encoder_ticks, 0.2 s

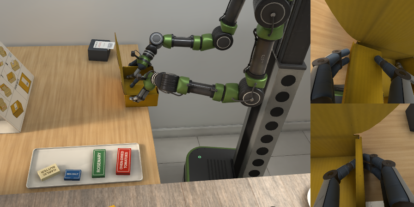R joints -2 3 87 48 -65 52, 620 -121 27, 68 8 -73, 18 -98 7, 4, tips 0 -15 143, 12 7 145, -12 5 145. L joints -6 -8 103 57 -47 76, 573 92 80, 69 -12 -71, 17 -93 32, 58, tips 0 38 145, 12 -37 147, -12 -38 147. Torso joints 721. Base. Camera 462 1388 1096, 0 -77 -64, -100 -4 5
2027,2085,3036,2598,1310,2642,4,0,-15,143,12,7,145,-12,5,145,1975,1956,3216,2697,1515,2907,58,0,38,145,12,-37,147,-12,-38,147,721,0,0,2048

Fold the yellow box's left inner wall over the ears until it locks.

2029,2076,3018,2627,1345,2587,0,0,1,136,12,-5,139,-12,-6,139,1968,1981,3190,2648,1494,2931,13,0,9,137,12,-16,142,-12,-16,142,720,0,0,2048
